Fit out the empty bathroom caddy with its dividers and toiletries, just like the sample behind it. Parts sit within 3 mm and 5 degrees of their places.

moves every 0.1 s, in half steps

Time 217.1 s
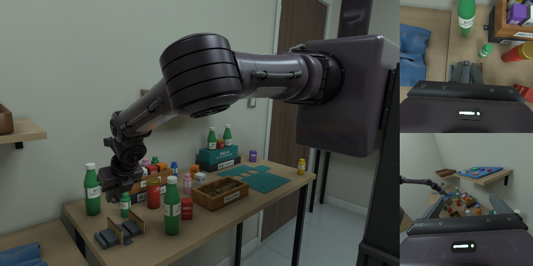C512 R591501533403507477478509597110e690536492 L437585415464584541574500567022e500496330

L496554484
L500540498
L502522500
L504508499
hold
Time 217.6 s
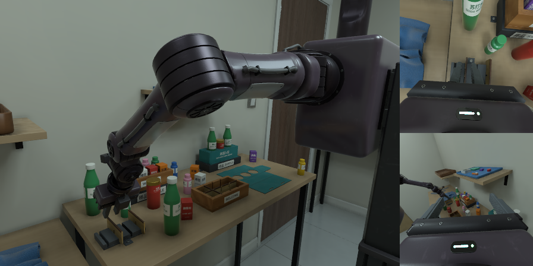C512 R591501534403507477478509597110e690536492 L436595414464584540574500567022e498496332

hold
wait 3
L502498500
hold
hold
L499510504
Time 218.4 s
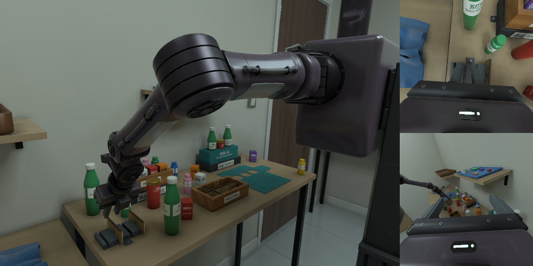C512 R591501534403507477478509597110e690536492 L436595414464584541574500567022e498496332

L495524509
L495532507
L497532504500500500478
L498524502
L502516500
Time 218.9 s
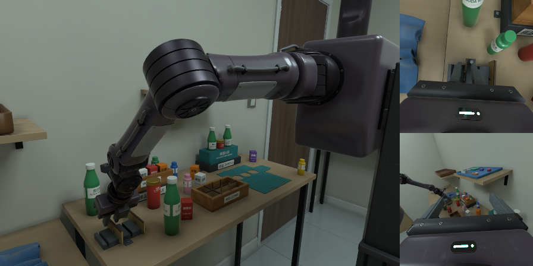C512 R591501534403507477478509597110e690536492 L435603416464584540574500567019e493497338

L502506498
hold
hold
hold
L502488500
L502474500
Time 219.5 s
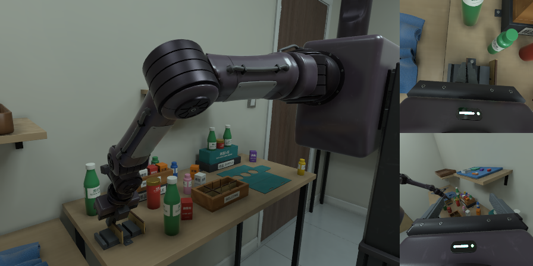C512 R591501534403507477478509597110e690536492 L435603416464584540574500567003e493497338

L502462500
L504450499
L507430509
L513416525
L526416545
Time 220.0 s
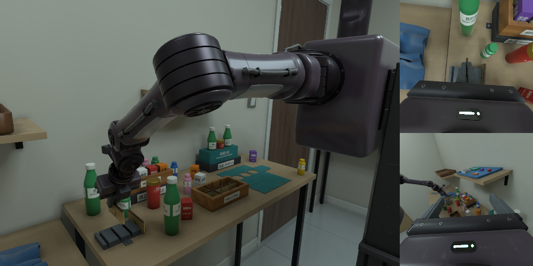C512 R591501533403507477478509597110e690536492 L436587418464584541574500567003e498496332

L538426562
L548442577
L555456582
L563468585
L567478582
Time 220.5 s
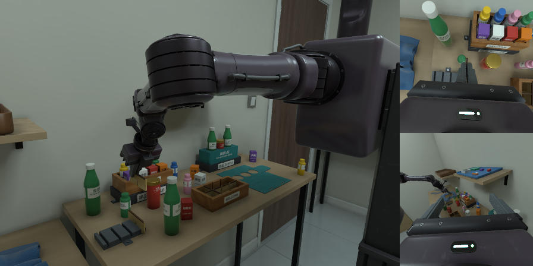C512 R591501534403507477478509597110e690536492 L448573436464584540574500567003e492495340

L573486580e458488568
L576492575e459486574
L580496573500502500500e464488581
L585504568500506500500e466494583
L589508563500512500500e474498580
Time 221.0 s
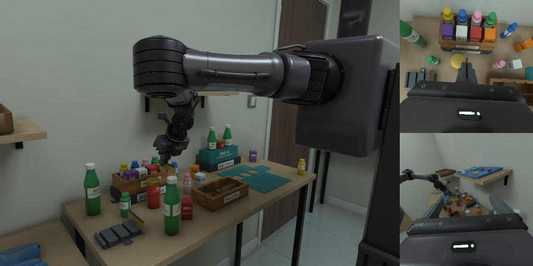C512 R591501534403507477478509597110e690536492 L471571460464584541576500565003e482492360

L592510559500516500500e480502579
L596516554502518500500e486500578
L595520550502516500500
L596522544
L596526538500498498500
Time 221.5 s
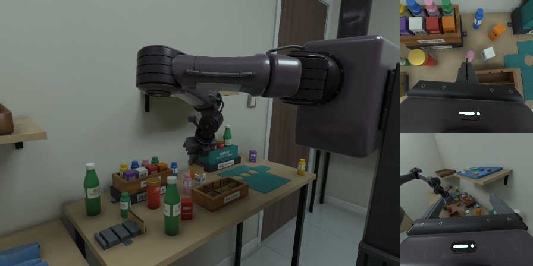C512 R591501534403507477478509597110e690536492 L497576475470584546584500555003e479493383

L595532532500488500500
L590540527500482500500
L573544519500482500500
L552544512500484500500
L527534503
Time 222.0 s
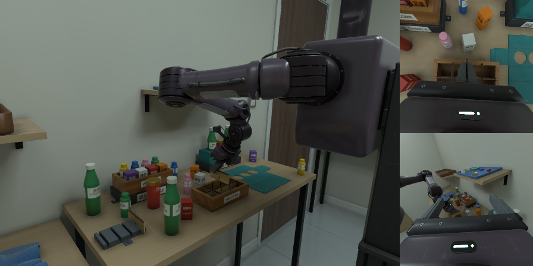C512 R591501534403507477478510597110e690536492 L517586482465584541576500565003e486502413

L508522497
L499510494
hold
L500498498500498500500
hold
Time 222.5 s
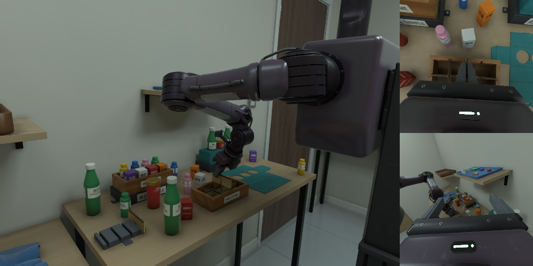C512 R591501534403507477478509597110e690536492 L519590482464584540574500567003e487504415

hold
hold
hold
L499498494
L499498494
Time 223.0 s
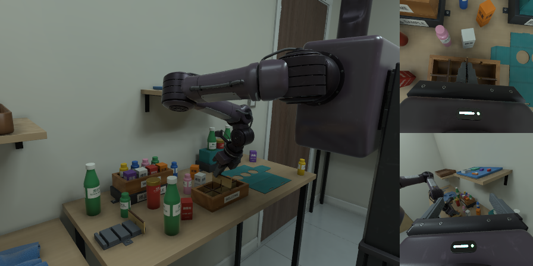C512 R591501534403507477478509597110e690536492 L519590482463584540574500567003e487504415

hold
L499500496
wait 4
L500498498
hold
hold
L500500498
L500504498e501496504
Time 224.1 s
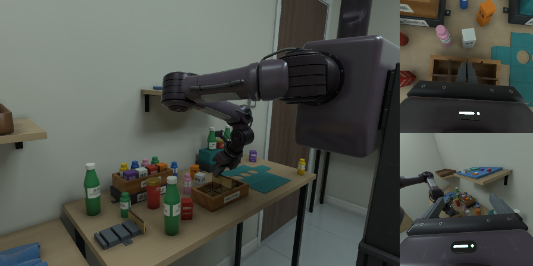C512 R591501534403507477478509597110e690536492 L519590482463584540574500567003e487504414

L499508496
L499510496
L502510498
L502508498
L499508496
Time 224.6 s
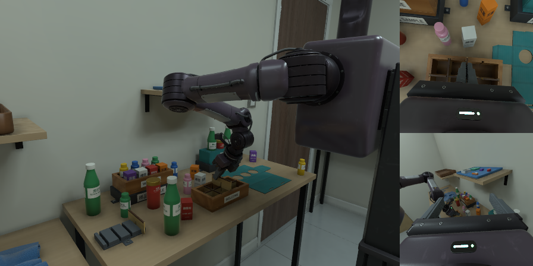C512 R591501534403507477478509597110e690536492 L519593482463584540574500567003e487505415

L499510496
L500510498
L500508498
L502508498
L501508496
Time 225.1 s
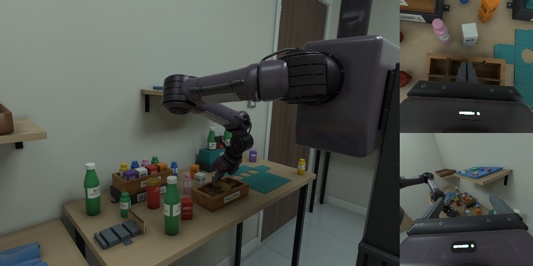C512 R591501534403507477478509597110e690536492 L519596482463584540574500567003e487506415

L501508496
L500508498
L500510498
L500510498
L499508496
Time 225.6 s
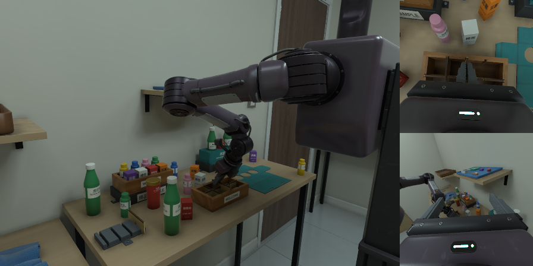C512 R591501534403507477478509597110e690536492 L519599482463584540574500567003e487508415

L499508496
L500508498
L502508498
L502508498
L500510498
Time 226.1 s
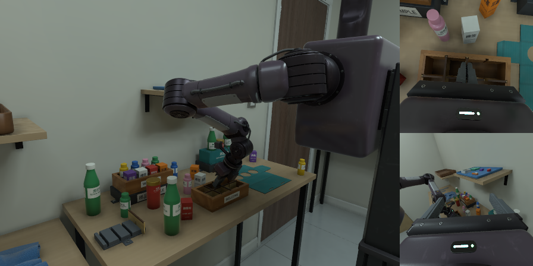C512 R591501534403507477478509597110e690536492 L519601482463584540574500567003e488509415

L499508496
hold
hold
L500498498
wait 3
L500500498500500500512
hold
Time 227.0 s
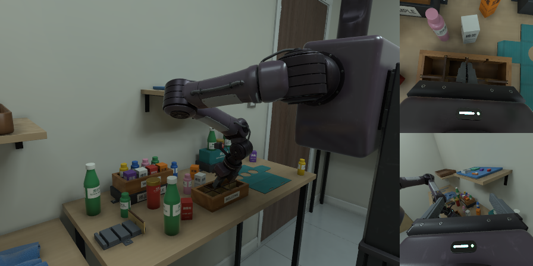C512 R591501534403507477478509597110e690536492 L519602482463584540574500567003e488509415

hold
hold
hold
hold
hold
L499486496
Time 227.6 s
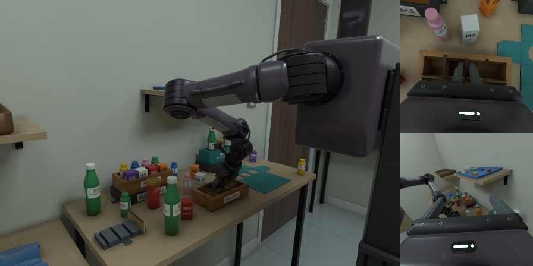C512 R591501534403507477478509597110e690536492 L519602482463584540574500567015e488509415

L499470494
L493452489500504500500
L482442482500508498507
L460442467496514497500
L439446449493522495500
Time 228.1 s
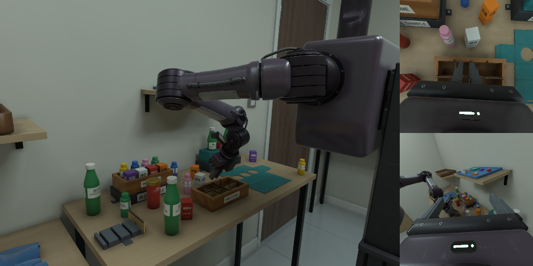C512 R591501534403507477478509597110e690536492 L516591480466585541577500564015e483501405

L428452439493522495500
L425460435493514495500
L423466435493500495500e499470393
L421470435491486493500
L419476432491480493500
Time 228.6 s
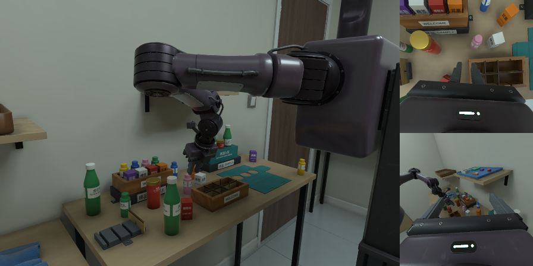C512 R591501534403507477478509597110e690536492 L493579461475589537582500558022e479492372

L417480432491480495500
L417484430491484495500
L417486430493492493500
L417492430493496493500
L417498430491498495500
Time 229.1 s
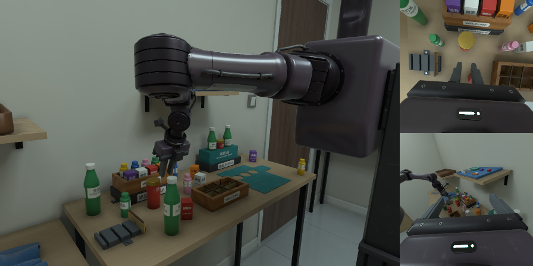C512 R591501534403507477478509597110e690536492 L470575443477593527575499567022e485492352

L419508432491500495500
L421520435493500493500
L432538444493500495500
L448556454496500497500e495502505
L470566472498500498500
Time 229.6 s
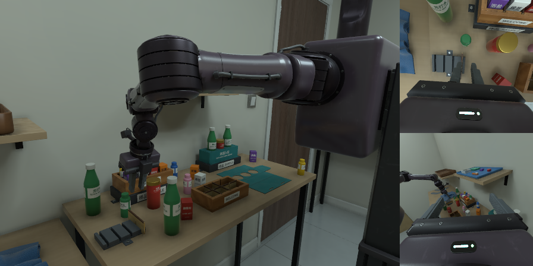C512 R591501534403507477478509597110e690536492 L450583427482596521575499567022e488494346

L488566487
L499552496
L502530500
L502512500
hold
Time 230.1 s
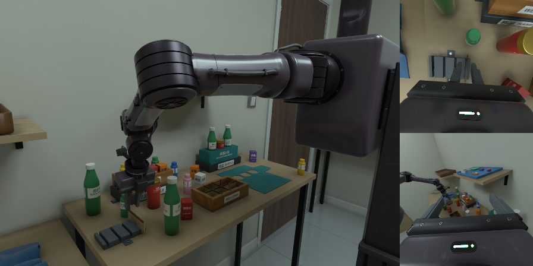C512 R591501534403507477478509597110e690535491 L449595426482596521575500567022e486495349

hold
hold
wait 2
L504498501
hold
hold
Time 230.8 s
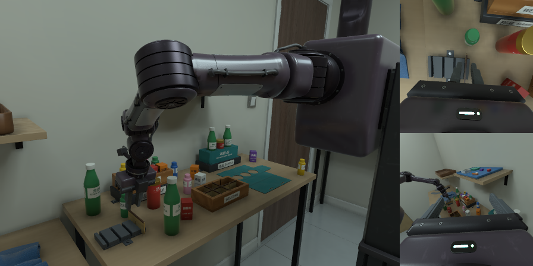C512 R591501534403507477478509597110e690535491 L449595426482596521575500567022e486495349

hold
L498512502
L495524507
L495532509
L497534504498500500478
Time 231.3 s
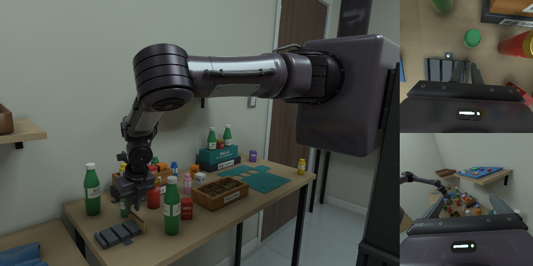C512 R591501534403507477478509597110e690535491 L448600427482596521575500567022e485496352

L500526500
L502514498
L502506498
hold
L502498500
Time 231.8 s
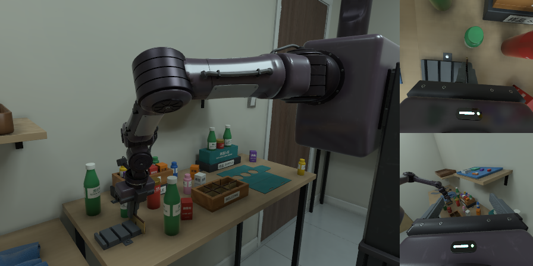C512 R591501534403507477478509597110e690536491 L448604427482596520575500567003e484497354

hold
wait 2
L502498500502500500500
hold
hold
L502488500
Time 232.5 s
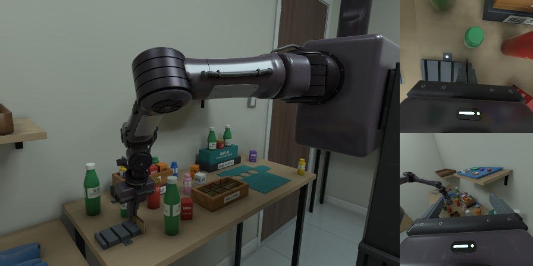C512 R591501534403507477478509597110e690535491 L448604427482596520574500567003e484497354

L502476500
L502462500
L504450499
L507430507
Re502498502 L513416521e498478502
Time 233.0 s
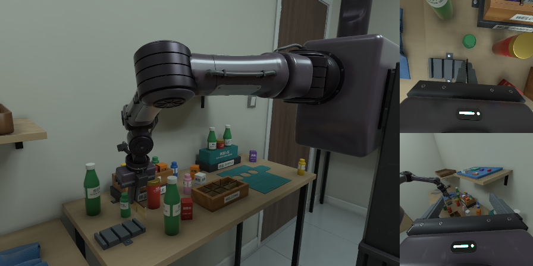C512 R591501534403507477478509597110e690536491 L449590429482596521575500567003e486495350

L521414542
L532420560
L543436571
L552450578
L559462581
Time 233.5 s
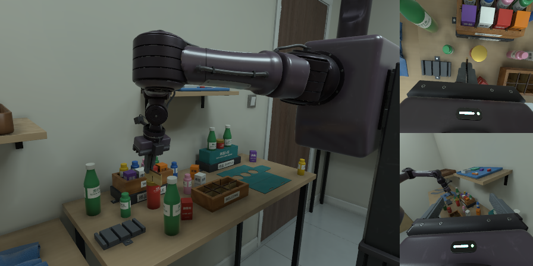C512 R591501534403507477478509597110e690535491 L460572447482596520574500567003e482490360

L565470581e482478583
L570478578500504500500
L576486575500508500500
L582494572500514498500
L585498568500520498500
